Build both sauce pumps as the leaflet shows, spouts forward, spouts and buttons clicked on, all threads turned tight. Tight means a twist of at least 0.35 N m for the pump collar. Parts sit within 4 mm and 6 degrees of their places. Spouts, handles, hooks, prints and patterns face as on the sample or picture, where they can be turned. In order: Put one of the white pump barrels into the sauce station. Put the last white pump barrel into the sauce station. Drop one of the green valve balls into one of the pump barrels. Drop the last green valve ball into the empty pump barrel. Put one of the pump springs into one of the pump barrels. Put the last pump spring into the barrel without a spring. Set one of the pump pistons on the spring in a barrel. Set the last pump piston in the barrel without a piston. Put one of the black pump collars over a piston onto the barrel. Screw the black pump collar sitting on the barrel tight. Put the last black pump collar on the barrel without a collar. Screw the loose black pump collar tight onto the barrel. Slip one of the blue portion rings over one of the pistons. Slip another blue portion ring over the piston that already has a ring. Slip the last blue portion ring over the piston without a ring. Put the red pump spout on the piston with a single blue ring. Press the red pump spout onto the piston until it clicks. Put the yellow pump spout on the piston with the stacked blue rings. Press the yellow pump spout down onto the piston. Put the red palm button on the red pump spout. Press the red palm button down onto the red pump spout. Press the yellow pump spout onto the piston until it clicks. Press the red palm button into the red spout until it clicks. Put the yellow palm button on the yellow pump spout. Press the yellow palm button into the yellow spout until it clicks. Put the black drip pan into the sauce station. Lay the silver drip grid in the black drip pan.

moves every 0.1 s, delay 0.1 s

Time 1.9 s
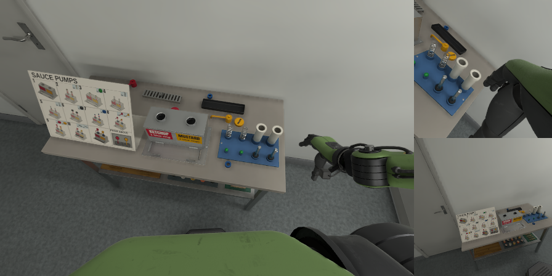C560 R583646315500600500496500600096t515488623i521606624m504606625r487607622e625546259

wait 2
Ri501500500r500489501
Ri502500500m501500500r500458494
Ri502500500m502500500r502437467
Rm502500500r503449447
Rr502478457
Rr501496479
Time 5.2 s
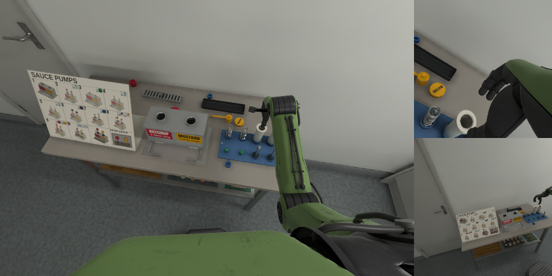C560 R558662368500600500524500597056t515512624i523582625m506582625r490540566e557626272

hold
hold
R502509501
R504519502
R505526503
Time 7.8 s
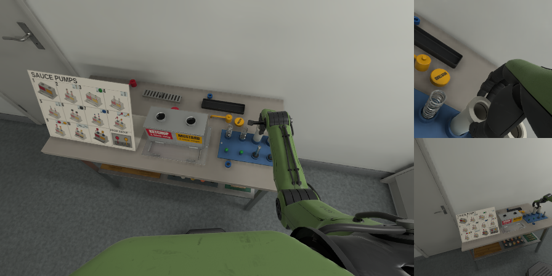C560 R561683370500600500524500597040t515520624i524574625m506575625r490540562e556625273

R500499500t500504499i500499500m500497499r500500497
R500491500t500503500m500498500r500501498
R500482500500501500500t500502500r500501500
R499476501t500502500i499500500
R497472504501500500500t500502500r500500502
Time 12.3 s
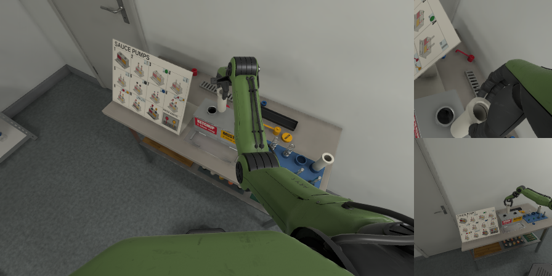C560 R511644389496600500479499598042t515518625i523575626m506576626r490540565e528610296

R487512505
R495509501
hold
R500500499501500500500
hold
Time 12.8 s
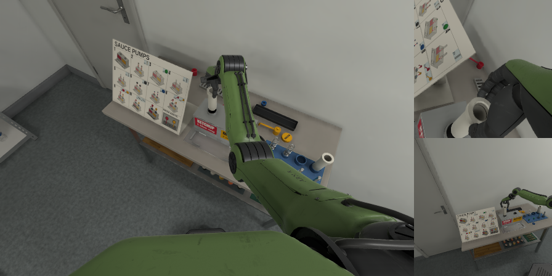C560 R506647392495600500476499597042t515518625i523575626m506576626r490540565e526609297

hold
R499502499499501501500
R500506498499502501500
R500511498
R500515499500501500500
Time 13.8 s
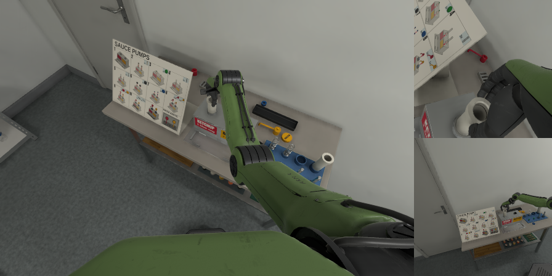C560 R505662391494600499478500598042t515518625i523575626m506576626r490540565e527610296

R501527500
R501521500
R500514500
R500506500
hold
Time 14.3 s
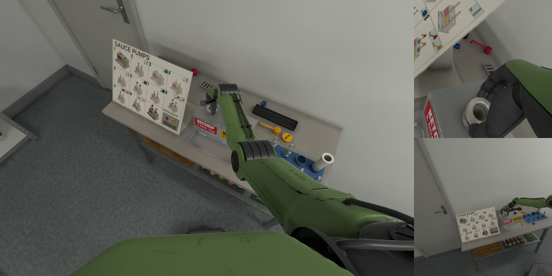C560 R506675391494600499480500598042t515518625i523575626m506576626r490540565e528608299

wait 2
R500501500t500501500m500499500
Rt500499500i500501500m500501500
Rt500497500i500503500m500503500
Rt500496500i500504500m500504500
R500500500t500494500i500507500m500506500
Rm500505500
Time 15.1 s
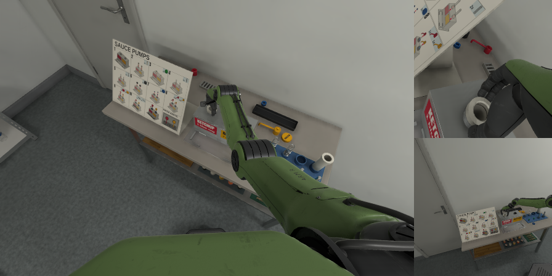C560 R506675391494600499480500598051t515514625i523579626m506580626r490540565e528608299

Rr500500501
hold
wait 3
R500498500
R501491500
R505484498500502501500
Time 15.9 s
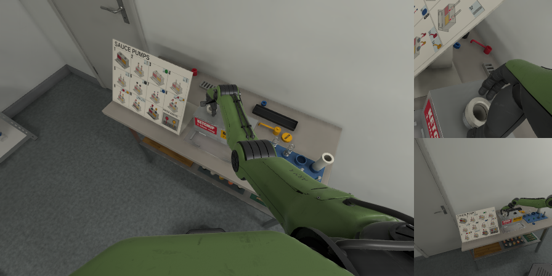C560 R506674391494600499480500598057t515511625i523583626m506583626r490540566e528609298

R520485494500506501500
R536492488499510501500
R544498483498513502500
R548501481498515502500
R548502480498515501500
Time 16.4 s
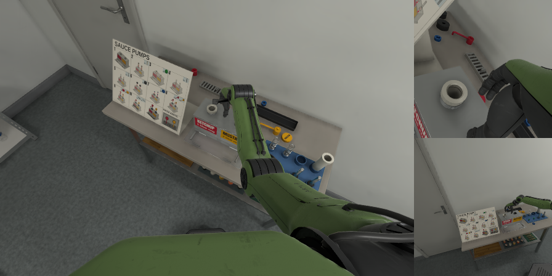C560 R521669385492600499497501600057t515511625i523583626m506583626r490540566e534616290

R547502479498515501500
R547501479498515501500
R547500479498516500500
R548500479498516500500
R548500479498517500500
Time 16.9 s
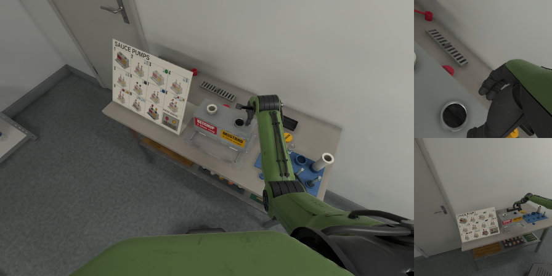C560 R547670374490599498526504596057t515511625i523583626m506583626r490540566e548624278

R547499479498517500500
R547499478498517499500
R546499477498517499500
R546499476499517499500
R546499475500517498500
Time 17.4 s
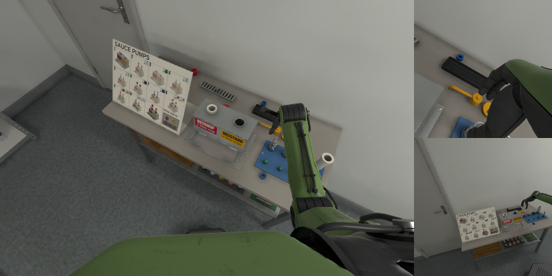C560 R575670360490599499559507581057t515511625i523583626m506583626r490540566e567625266

R545499474500517498500
R543499474499517498500
R542499475499517497500
R541498477499517497500
R540498477499517497500
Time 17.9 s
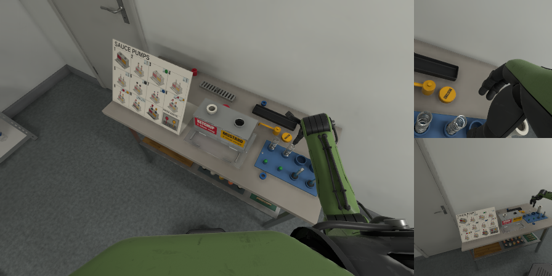C560 R598669347494600501582504558057t515511625i523583626m506583626r490540566e582621257

R539498478499517497500
R538499479499517497500
R538501480499516497500
R534504481499513497500
R525509486499508498500
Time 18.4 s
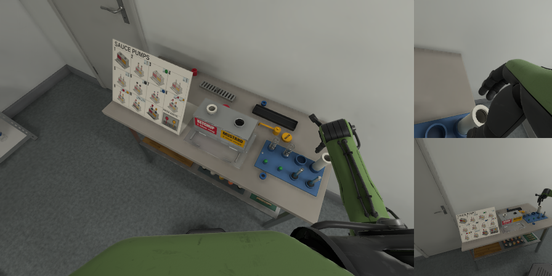C560 R617669337500600501595500533057t515511625i523583626m506583626r490540566e590617254

R514511492499502499500
R506507496
hold
hold
hold
hold
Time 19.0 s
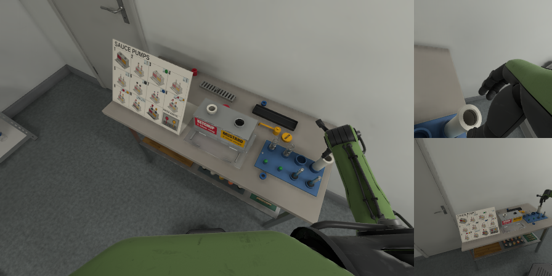C560 R623673333501600500596499529057t515511625i523583626m506583626r490540566e593616252

R500506500500497500500
R501513501500495500500
R501518500500494501500
R500518501500494501500
R500516500500495501500
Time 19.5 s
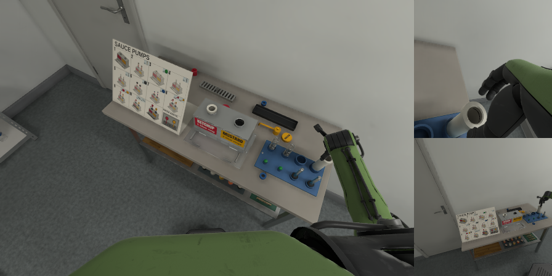C560 R623680334500600500593500537057t515511625i523583626m506583626r490540566e591617252

R500511500501496500500
R500506500
R500502500500499500500
hold
R499499500
hold
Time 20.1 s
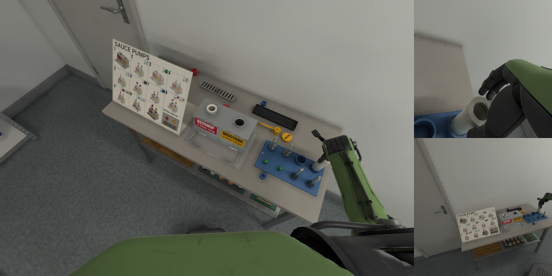C560 R623683334500600500591500541057t515511625i523583626m506583626r490540566e590617251

Rt500505500i500496500m500496500
Rt500506500m500495500
Ri500496500m500495500
Rt500504500i500495500m500495500
Rt501509499i500495500m500495499r500500499
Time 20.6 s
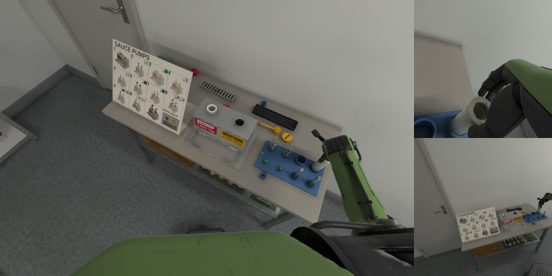C560 R623683334500600500591500541047t515516625i523579626m506578626r490540566e590617251

Rt500502500i500497500m500498500r501500500
Rt500506499i500497499m500496499r500500499
Rt500509498i500495499m500494498r500500497
Rt500507499i500497500m500495499
Rt500506499i500497500r500500497
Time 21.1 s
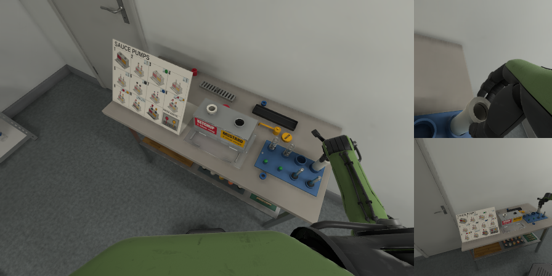C560 R623683334500600500591500541040t515519624i523575625m506575625r490540564e590617251

Rt500504500i500498500m500497500r500500497
Rt500503500i500499500
R500499500500501500500t500502500r500501499
R500493500500504500500m500498500r500501501
R500486501500506500500t500502500r500500502
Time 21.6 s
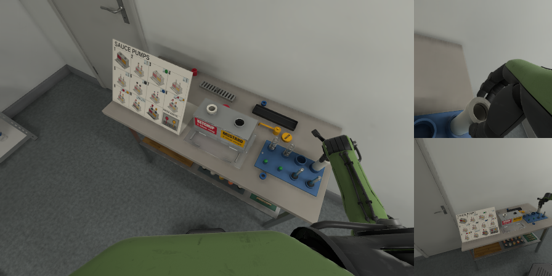C560 R623683334500600500592500540041t515518625i524575626m506575626r490541560e591617251

R500482501500508500500i500500499
R498480501500509500500t500502500m500498499r500499502
R490475504499504500500
R480470509499498500500t500502499
R470470513499490500500i500500501m500499500r500500501
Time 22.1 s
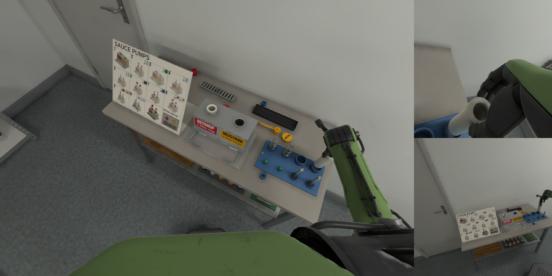C560 R620671335500600500596500529042t515518625i524575625m506575625r490540563e592616253

R463473515499484500500
R461477516499482500500t500505499i500498500m500497499
R462481517499482501500r500501499
R461485518499482501500t500504500r500501498
R460486520500482502500t500503500
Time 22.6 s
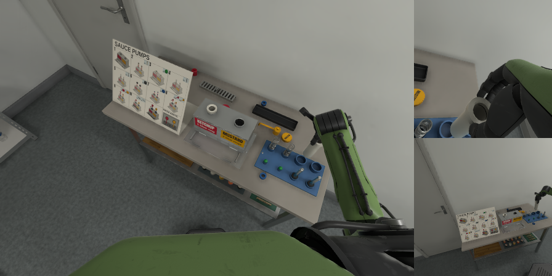C560 R601658343500600498583501556041t515519624i524574625m506575625r490541563e585620257

R459489522500482502500i500499500
R458490523500482502500m500498500
R458491522501481501500
R459492520501482501500t500502500i499500500
R459492518501482501500r500499501
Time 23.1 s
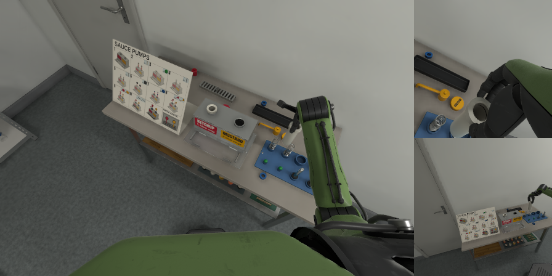C560 R581652354498600498561503579041t515518624i524574625m506575626r490541562e575623264

R458491518502482500500
R457491518502482500500m500499499
R456491518501482500500t500502500i501500500r500500501
R456490519501482500500
R455489520501482499500t500503500m500498500
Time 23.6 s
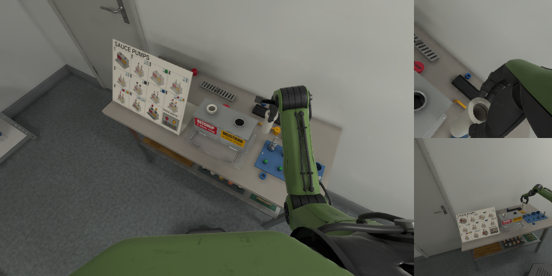C560 R556647365499600500527501596042t515518624i524575625m506575625r490540563e555625274

R457492519500483499500i500499500
R460497517500485500500
R471504512500489500500
R483509506500493500500t500502500
R493507502
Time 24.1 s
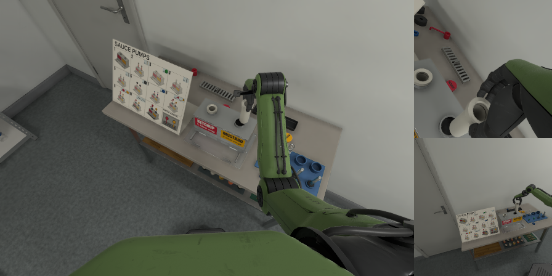C560 R537646374500600500501500600042t515518625i524574625m506575626r490540564e543623281

R498503500
Ri499500500
R499500499t501502500
Rr500500501
R500501500500501501500
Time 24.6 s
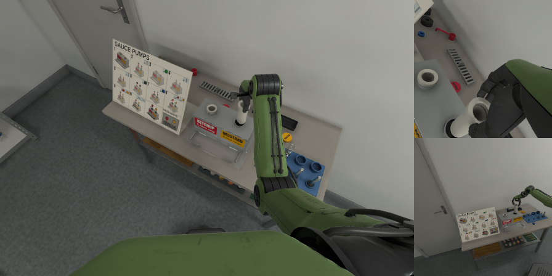C560 R536647374500600500499500600042t515518625i523574625m506575626r490540564e542623281

R500503501499502502500t499501500i501500500m500499500
R500508501
R500512501499501501500
R500521500t500502499
R500527500
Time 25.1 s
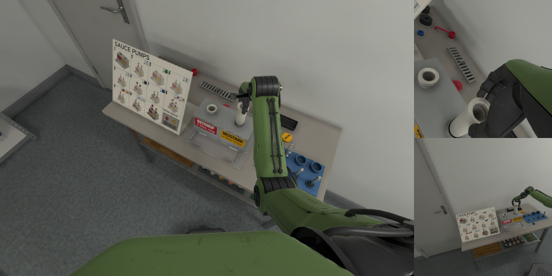C560 R536651374498600498502502600043t515517625i524575625m506575626r490540565e542623281

R500531499
R500532500
R500533500
R500530500t500502500m500498499
R500523499i499499500
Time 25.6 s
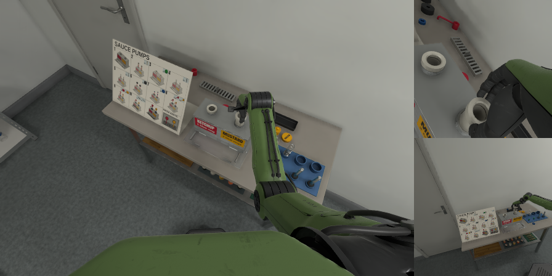C560 R536668374498600498502502600042t515518624i524575625m506575626r490540565e542624278

R500516499t500503500r500500499
R500508500
hold
hold
Rt500502500m500499500
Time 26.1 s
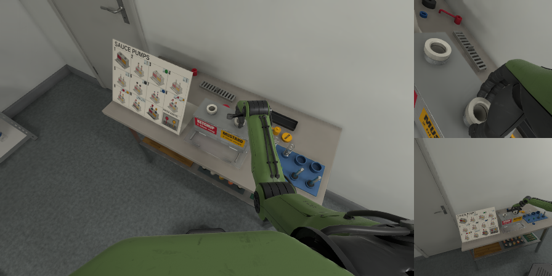C560 R536675374498600498502502600042t515518624i523574625m506575625r490540564e542624278

Rt500501500
Rt500499500i500501500m500501500
Rt500498500i500503500m500502500
Rt500496500i500504500m500504500
Rt500495500i500505500m500505500
Rt500497500i500505500r500500501
Ri500503500r500500502
Rm500501500
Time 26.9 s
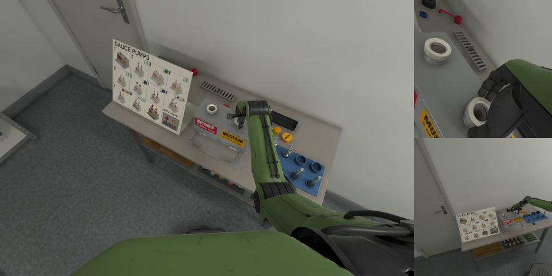C560 R536675374498600498502502600053t515513624i523581625m506580625r490540564e542624278

hold
R500498500
R501490500
R504483498
R518486490501504499500
R532495480502508499500
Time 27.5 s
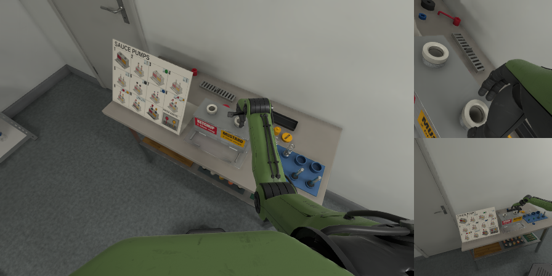C560 R536671374498600498502502600053t515512624i523581625m506581625r490540566e543625277

R538507473502510499500
R539515470501511499500
R536520468500510499500
R533522466500509500500
R533523465500509500500
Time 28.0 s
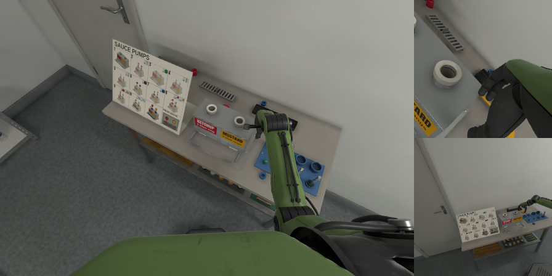C560 R555675360500600501520499598053t515512624i523581625m506581625r490540566e555629262

R534522465500509500500
R535520465500509500500
R535518466500509500500
R532519468500508500500
R527520472499506500500
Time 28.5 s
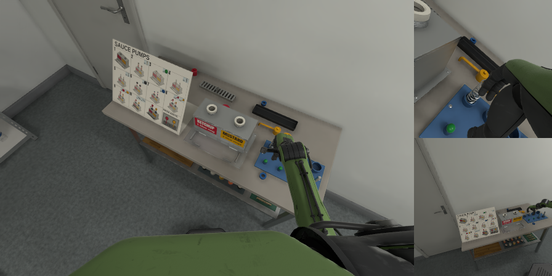C560 R575688339500600501538499593053t515512624i523581625m506581625r490540566e571628241

R518520481
R509517491
R504510498
R501503500
hold
